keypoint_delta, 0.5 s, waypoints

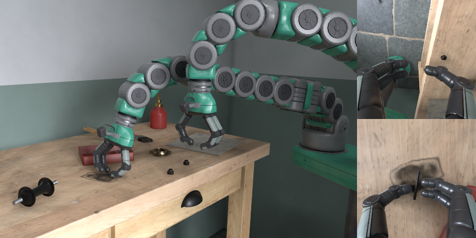R -192 354 944, -30 94 -17, -78 -14 61, 17, tips 0 -18 129, 12 16 131, -12 16 130. L 57 254 901, 0 100 0, -80 0 59, 29, tips 0 24 129, 12 -23 131, -12 -23 131. Camera 357, 0 20 98, 100 -2 0

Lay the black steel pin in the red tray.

R500500499488498511510501494t500507500i500492500m500492500 L500500501503500497496500502t500501500i500500500m500500500
